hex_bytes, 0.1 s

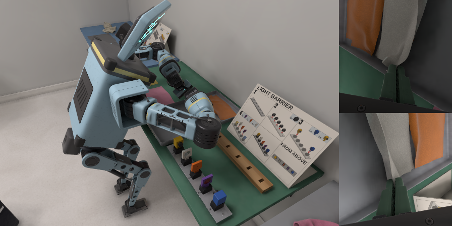R 219 769 939, 50 84 24, 75 -55 38, 2. L 125 768 1128, 50 83 26, -74 56 -38, 2. Base. Camera 830, 0 62 78, 100 0 0

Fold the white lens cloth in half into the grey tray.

80279C80F81E806804FFF80486A80B7EC801801FE0800800800
